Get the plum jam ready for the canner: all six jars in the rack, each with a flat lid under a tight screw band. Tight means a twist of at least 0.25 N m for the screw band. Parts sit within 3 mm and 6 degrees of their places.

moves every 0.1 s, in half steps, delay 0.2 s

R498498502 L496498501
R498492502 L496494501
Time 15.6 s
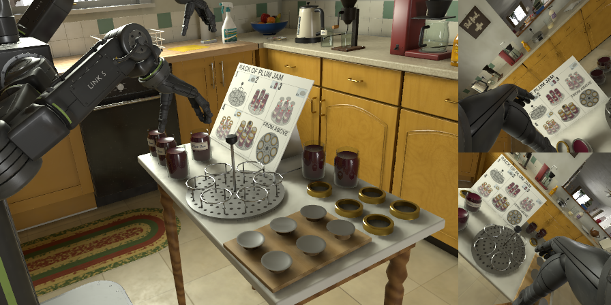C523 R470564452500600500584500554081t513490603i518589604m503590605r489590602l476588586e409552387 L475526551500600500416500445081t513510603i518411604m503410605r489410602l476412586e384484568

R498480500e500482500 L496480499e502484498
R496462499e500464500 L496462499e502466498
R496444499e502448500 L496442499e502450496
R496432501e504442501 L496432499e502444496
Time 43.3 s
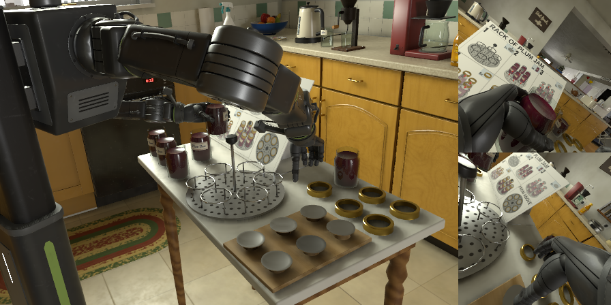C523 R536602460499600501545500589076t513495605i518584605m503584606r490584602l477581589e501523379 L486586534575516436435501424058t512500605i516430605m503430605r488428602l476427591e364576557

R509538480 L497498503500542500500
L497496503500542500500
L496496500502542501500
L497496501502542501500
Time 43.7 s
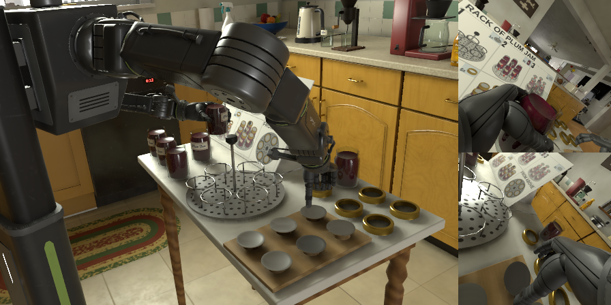C523 R541612453500600500544500590076t513495605i518584605m503584606r490584602l477581589e502523381 L485587534559516421420501440057t512500605i516431605m503430605r488428602l476427591e368568564

L497496501502542501500
L497496501501542503500
L497496501501542503500
L498496499502540501500
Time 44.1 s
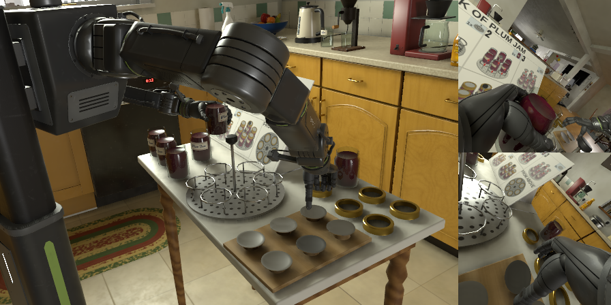C523 R541613453500600500544500590076t513495605i518584605m503584606r490584602l477581589e503523381 L485587534540516410408501460057t512500605i516431605m503430605r488428602l476427591e374562569

L497496501500536500500
L496498498500526500500
L496498500
hold
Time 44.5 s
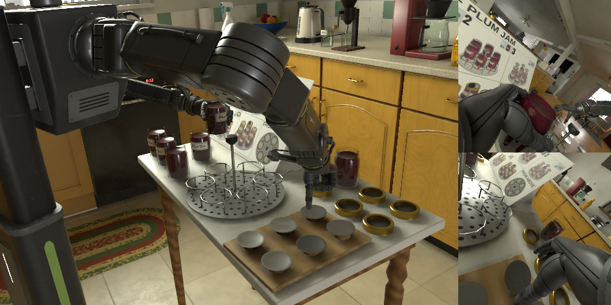C523 R541613453500600500544500590076t513495605i518584605m503584606r490584602l477581589e503523381 L484586533520516403402500480057t512500605i516431605m503430605r488428602l476427591e381557570

hold
hold
hold
R497518501
R497538501
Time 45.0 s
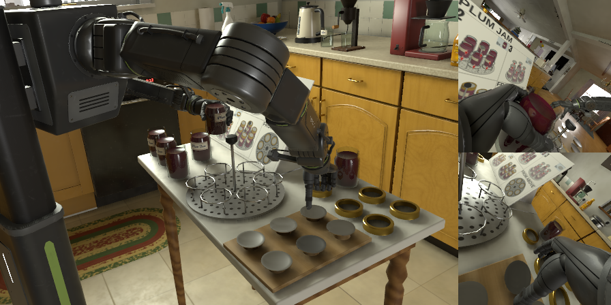C523 R541613453500600500544500590076t513495605i518584605m503584606r490584602l477581589e502523381 L484587533516516403401500484057t512500605i516431605m503430605r488428602l476427591e384556570

R497554501 Lt498462498i501526495m501514497l502508501
R497558501
R496550498
R496538498
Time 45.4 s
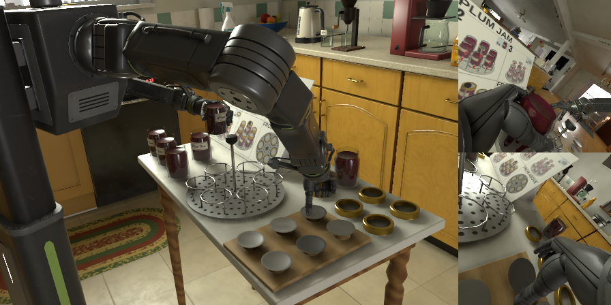C523 R541618453500600500544500590076t513495605i518584605m503584606r490584602l477581589e505524383 L484587533516517403401500484058t512501605i517431605m503430605r488428603l476427591e384556570

R496524498
Lt499462498l501509501
hold
hold
